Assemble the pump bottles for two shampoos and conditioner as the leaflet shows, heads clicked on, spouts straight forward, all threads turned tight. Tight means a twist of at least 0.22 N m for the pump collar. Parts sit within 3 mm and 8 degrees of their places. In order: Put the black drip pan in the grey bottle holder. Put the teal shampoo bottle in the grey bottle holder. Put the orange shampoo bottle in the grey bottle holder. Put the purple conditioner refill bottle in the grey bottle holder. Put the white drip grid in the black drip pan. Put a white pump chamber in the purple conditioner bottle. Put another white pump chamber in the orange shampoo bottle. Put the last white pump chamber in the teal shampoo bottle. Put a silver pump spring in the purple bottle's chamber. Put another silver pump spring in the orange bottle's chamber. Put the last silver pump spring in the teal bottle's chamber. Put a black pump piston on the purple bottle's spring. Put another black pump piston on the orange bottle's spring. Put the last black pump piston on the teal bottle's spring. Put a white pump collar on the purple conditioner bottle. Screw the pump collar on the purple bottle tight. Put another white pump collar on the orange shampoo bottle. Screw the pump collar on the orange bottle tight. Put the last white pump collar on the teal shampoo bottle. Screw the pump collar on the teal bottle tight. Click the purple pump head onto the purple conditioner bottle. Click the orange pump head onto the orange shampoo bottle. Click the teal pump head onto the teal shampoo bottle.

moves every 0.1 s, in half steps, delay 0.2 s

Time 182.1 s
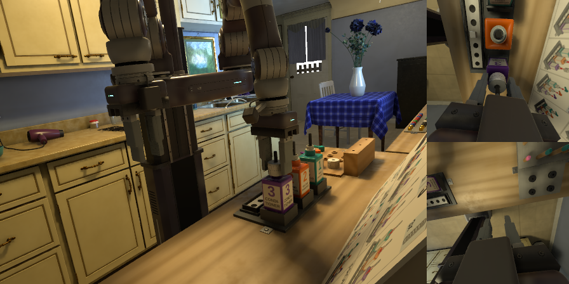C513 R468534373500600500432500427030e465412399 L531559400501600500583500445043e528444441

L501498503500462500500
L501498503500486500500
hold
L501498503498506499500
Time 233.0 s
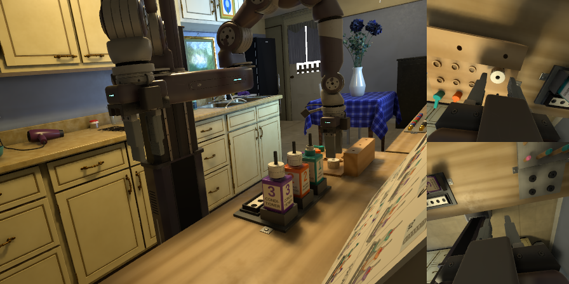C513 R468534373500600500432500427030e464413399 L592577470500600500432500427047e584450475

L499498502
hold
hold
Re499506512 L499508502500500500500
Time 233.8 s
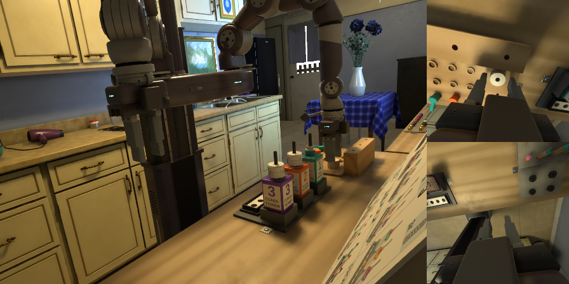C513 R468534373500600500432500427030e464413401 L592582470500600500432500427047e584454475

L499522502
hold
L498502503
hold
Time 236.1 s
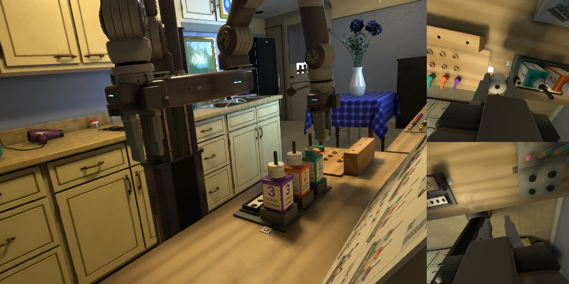C513 R468534373500600500432500427030e464413401 L573550447501600500432501427035e560428467

L442442436
L453480448
L468518466498500503500
L485540483
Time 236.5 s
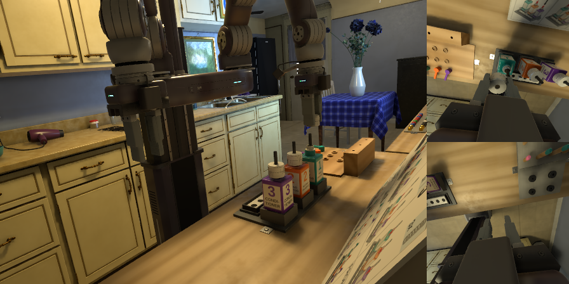C513 R468534373500600500432500427030e464413401 L562542435501600501432501427035e548421464

L496542495
L501526503
hold
hold
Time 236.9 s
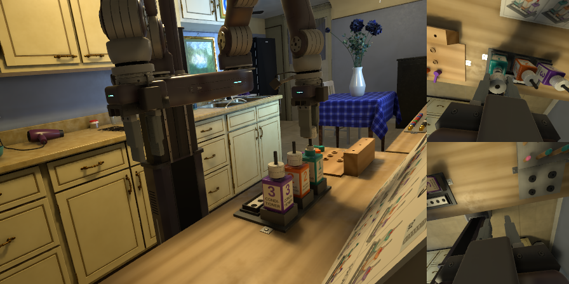C513 R468534372500600500432500427030e464413401 L561549434500600500432500427035e549427459

hold
hold
L500504500
L500508500501500498500
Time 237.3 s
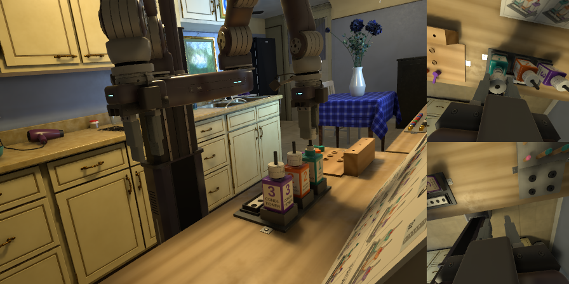C513 R468534373500600500432500427030e464413401 L561549434500600500432500427035e549427459

L499508502
L499508502
L501508503
L501510503
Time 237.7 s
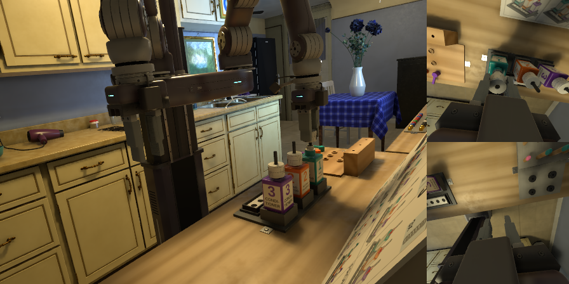C513 R468534373500600500432500427030e464413401 L561551433501600500432501427035e549429458

L501510503
L501508503
L501508503
L499510504
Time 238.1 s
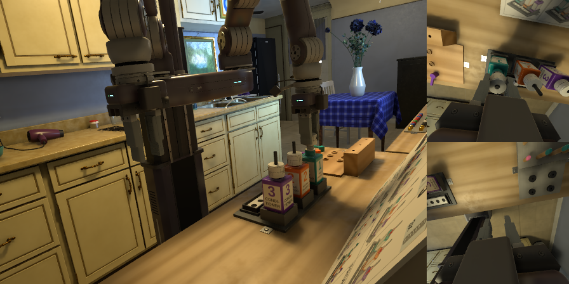C513 R468534372500600500432500427030e464413401 L561553433501600500432501427035e550431457

L499510504
L501508503
L501508503
L501510503
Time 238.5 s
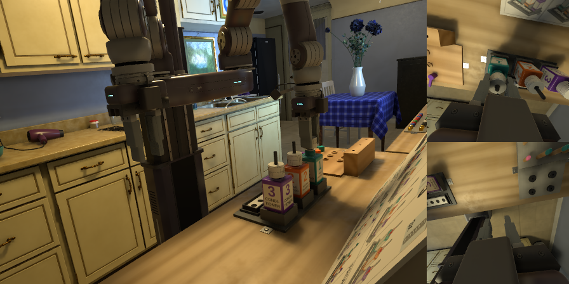C513 R468534373500600500432500427030e464413401 L561556433501600500432501427035e550432456

L499510502
L499508502
hold
L501498503
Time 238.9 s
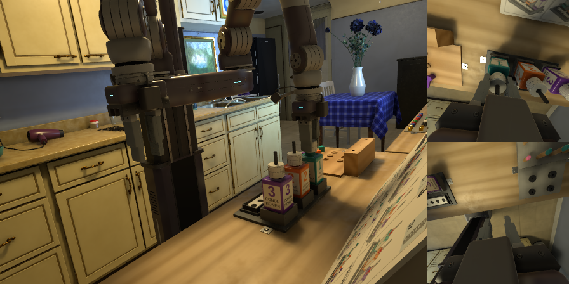C513 R468534373500600500432500427030e464413401 L561558433501600501432501427035e551434455

hold
hold
hold
hold
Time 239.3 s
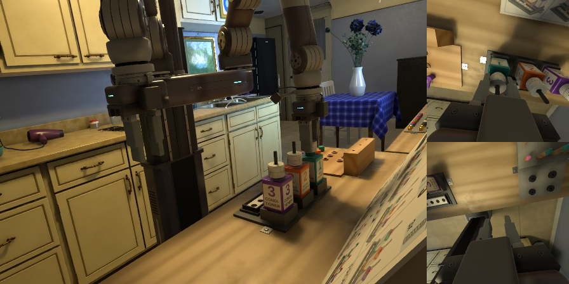C513 R468534373500600500432500427030e464413401 L561557433501600500432501427035e551434455

hold
L499498502500524500500
L499498502500552500500
L501500503500580500500
L501500503500598500500
L501500503500604500500
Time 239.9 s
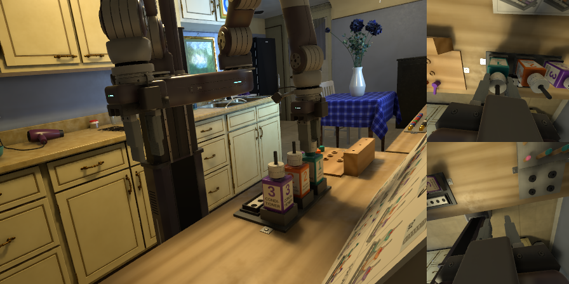C513 R468534373500600500432500427030e464413401 L561558433501600501415501447035e551434455

L501500503501606498500
L501500503501608498500
L502500501501608498500
L502500501499608497500
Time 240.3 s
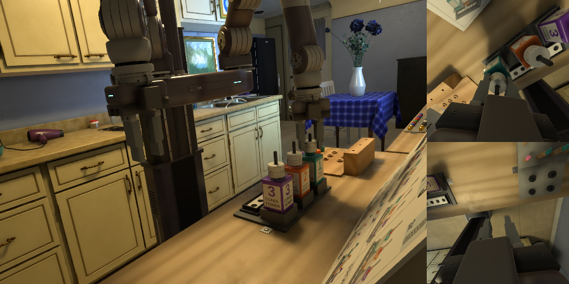C513 R468534373500600500432500427030e464413401 L561558433500600500403500522035e551434455

L502500501499608497500
L503500502499608497500
L503500502499608497500
L502500501498608499500
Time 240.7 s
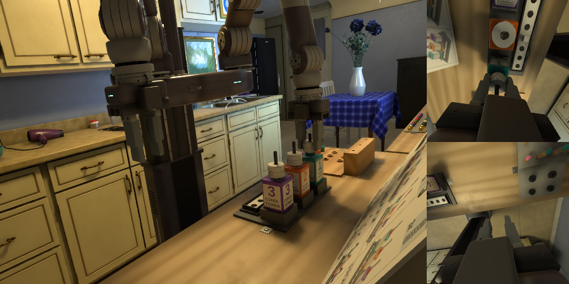C513 R468534373500600500432500427030e464413401 L561558433500600501458499591035e551434455

L502500501500606500500
L502500501500606500500
L501500503498604499500
L501500503498588499500
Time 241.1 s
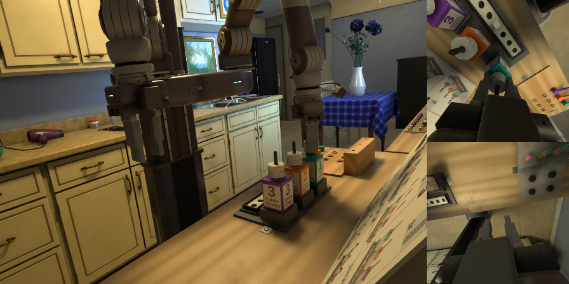C513 R468534373500600500432500427030e464413401 L561558433500600501527499596035e551434455

L501500503498566499508
L501500503500536500500
hold
hold
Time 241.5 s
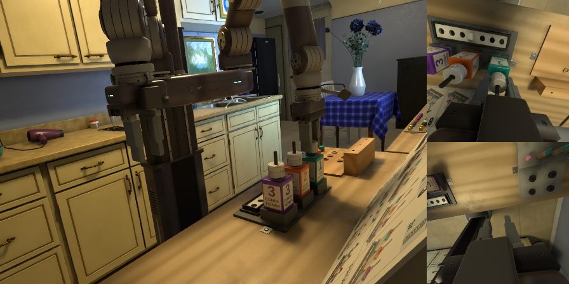C513 R468534372500600500432500427030e464413401 L561558433501600500576500565043e551434455

L498498503498496499500
L498498503498474499500
L501498503500446500500
L501498503500416500500
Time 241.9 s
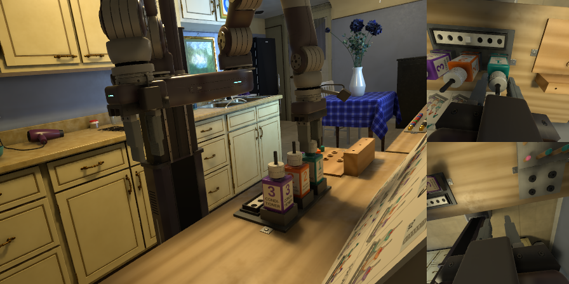C513 R468534373500600500432500427030e464413401 L561558433501600500575499566043e551434455

L501498503499394502500
L501498503497386501500
L501500503498384499500
L498500503500384500500
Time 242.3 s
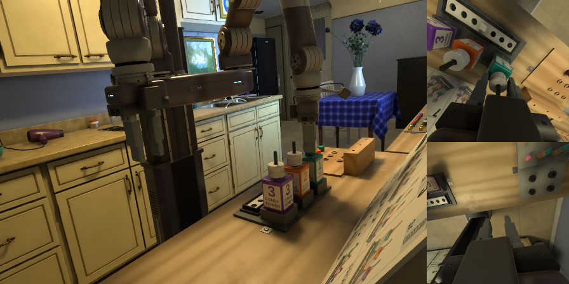C513 R468534372500600500432500427030e464413401 L561558433501600500518500598043e551434455

L499498502499384502500
L501498503499384502500
L501498503499384502500
L501498503498384499500
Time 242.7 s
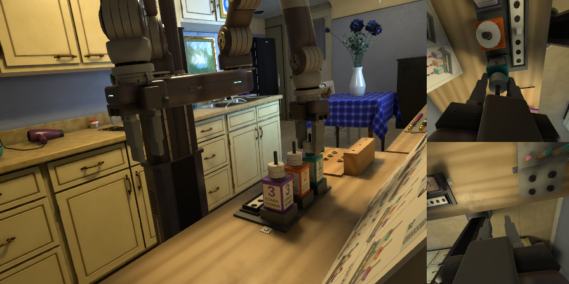C513 R468534373500600500432500427030e464413401 L561558433501600500436500577043e551434455

L501498503498384499500
L499498502499384502500
L499498502499384502500
L501500503499384502500
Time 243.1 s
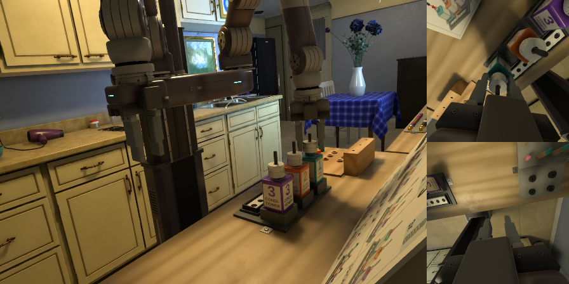C513 R468534373500600500432500427030e464413401 L561558433501600500400501501043e550434455

L501500503497384501500
L499498504498384499500
L499498504500384500500
L501498503499384502500
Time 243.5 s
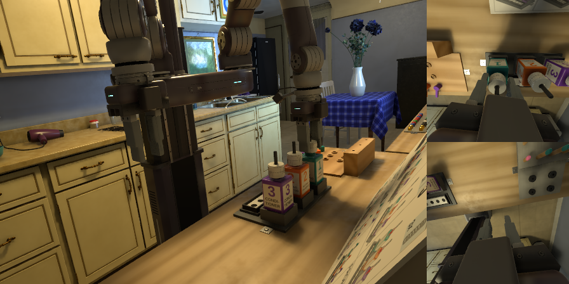C513 R468534373500600500432500427030e464413401 L561558433501600500444501417043e550435456

L499498502497384501500
L499498502497386501500
L501500503497384501500
L501500503498384499500
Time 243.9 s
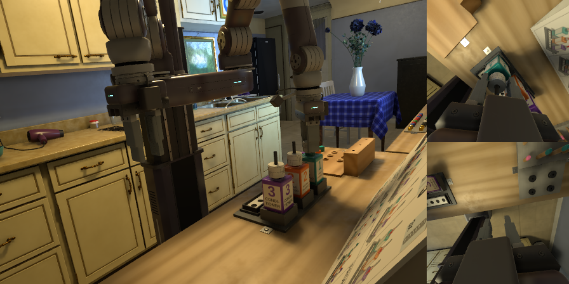C513 R468534373500600500432500427030e464413401 L561558433501600500527500404043e550435456

L501498503500384500500
L501498503499384502500
L501498503497388501500
L499498502498406499500
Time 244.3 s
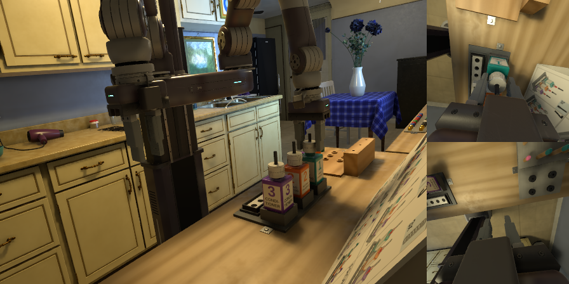C513 R468534372500600500432500427030e464413401 L561558433501600501591500459043e550435456

L498498503500430500489
L501498503500462500500
hold
hold
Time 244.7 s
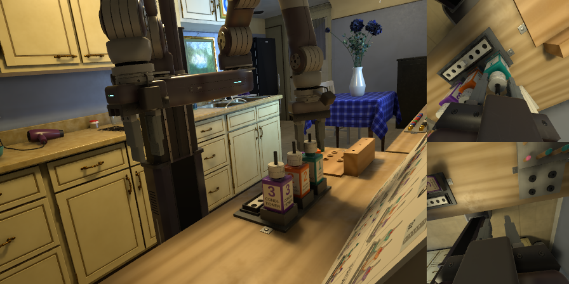C513 R468534373500600500432500427030e464413401 L561558433501600501599499511035e550435456

L501500503498504499500
L501500503498526499500
L501500503500554500500
L501500503500584500500
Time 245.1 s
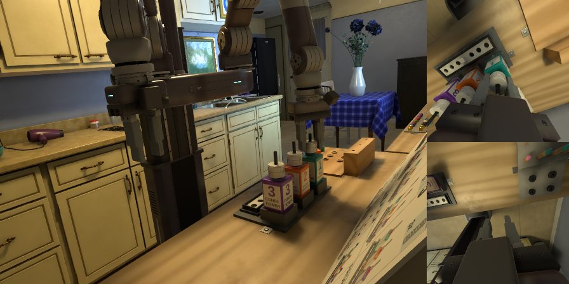C513 R468534373500600500432500427030e464413401 L561558433501600500600499503035e550435456

L501500503500604500500
L501500503501614498500
L501500503501616498500
L502500501501618498500
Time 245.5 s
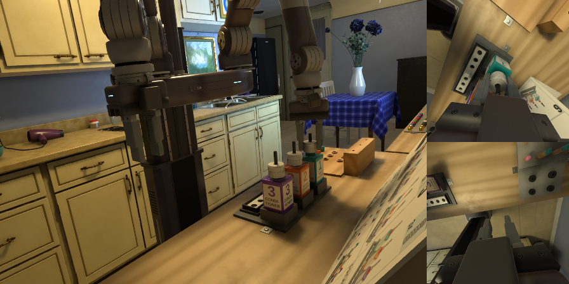C513 R468534372500600500432500427030e464413401 L561558433500600500584500445035e550435456

L502500501501618498500
L502500501500616500500
L502500501500614500500
L501500503500616500500
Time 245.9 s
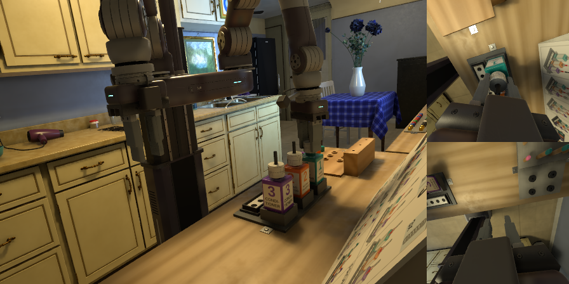C513 R468534373500600500432500427030e464413401 L561558433501600501511501401035e550435456

L501500503501616498500
L501500503501616498500
L501500503501616498500
L502500501501616498500
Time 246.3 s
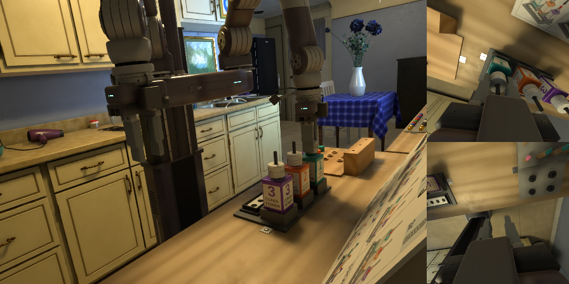C513 R468534373500600500432500427030e464413401 L561558433500600500432501427035e550435456

L502500501501618498500
L503500502501618498500
L502502504499616497500
L503502502499616497500
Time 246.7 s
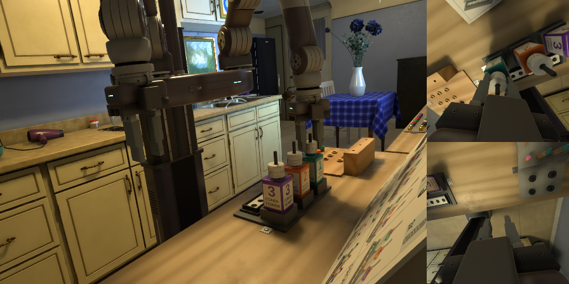C513 R468534373500600500432500427030e464413401 L561558433500600501401500516035e551435455

L502500501499616497500
L502500501501616498500
L502500501499616497500
L502500501498616499500
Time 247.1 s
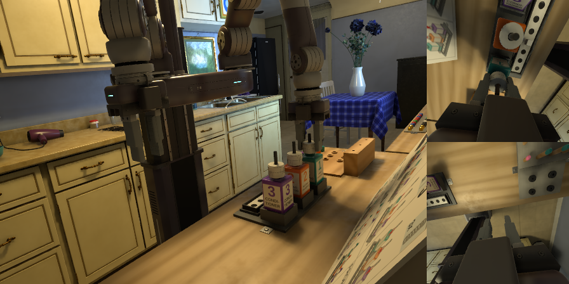C513 R468534373500600500432500427030e464413401 L561558433500600501440499580035e551435455

L502500501498616499500
L502500501498616499500
L501500503498614499500
L501500503498594499500
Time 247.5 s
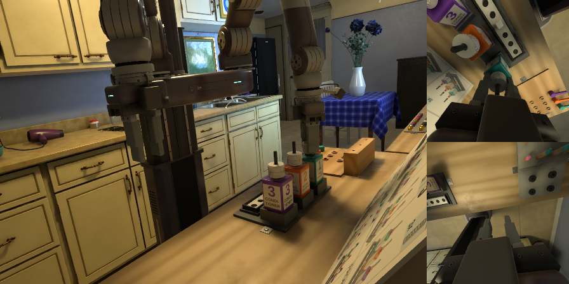C513 R468534373500600500432500427030e464413401 L561558433500600501533499595035e551435455

L501500503500570500500
L501500503501538498500
hold
L501498503498502499500
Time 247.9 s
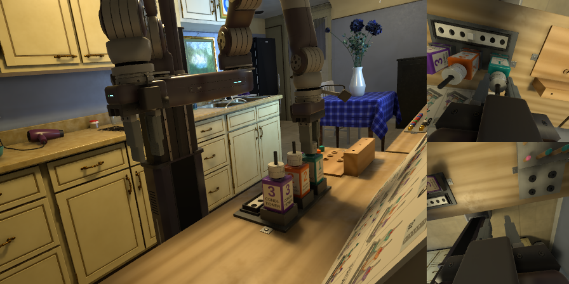C513 R468534373500600500432500427030e464413401 L561559433500600500576499565035e551435455

hold
hold
L501500503500500500510
L501500503500500500508
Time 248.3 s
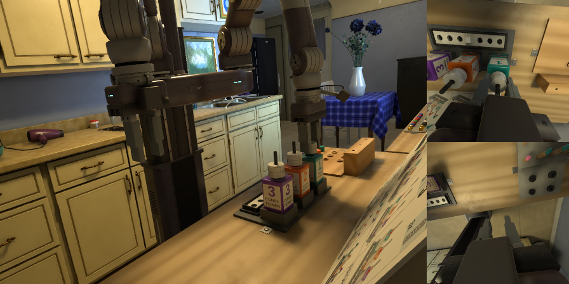C513 R468534373500600500432500427030e464413401 L561559433501600500577500564035e551435455

hold
hold
L501498503500496500500
L501498503500474500500
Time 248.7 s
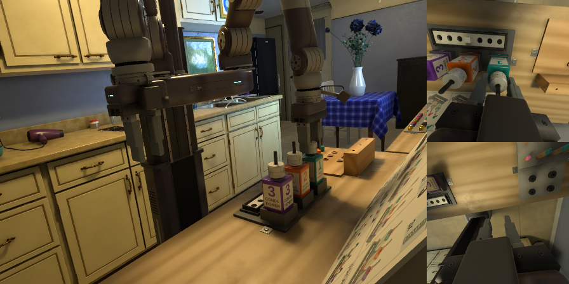C513 R468534372500600500432500427030e464413401 L561559433501600500577499564043e551435455

L499498502498446499500
L499498502498416499500
L499498504499396502500
L499498504499386502500
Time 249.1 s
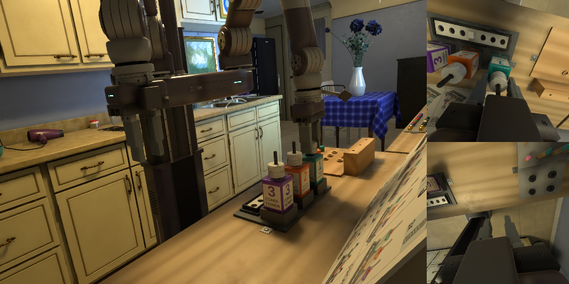C513 R468534373500600500432500427030e464413401 L561559433501600500548499588043e551435455

L501498503500384500500
L501498503500384500500
L499500502498384499500
L499500502497384501500
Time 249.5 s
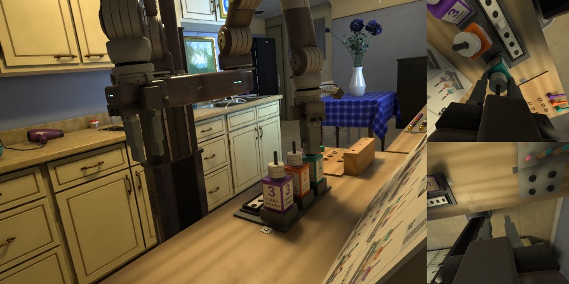C513 R468534373500600500432500427030e464413401 L561558433501600501464500593043e551435455

L501498503497384501500
L502498504499384502500
L501498503499384502500
L499498502500384500500
